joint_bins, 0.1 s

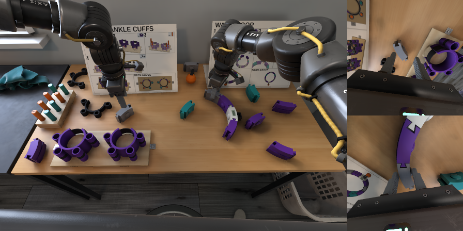R joints 92 4 -125 47 -65 24 80, 665 -172 49, 0 0 -100, -85 53 0, 36. L joints 110 23 -124 99 -61 14 -96, 541 211 130, 0 0 -100, -98 -17 0, 47. Torso joints 685. Head 2 54. Camera 123 3 611, 59 2 -81, 4 -100 0

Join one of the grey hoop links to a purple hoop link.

128 128 128 129 128 128 128 111 128 128 128 128 128 128 128 110 128 128 128
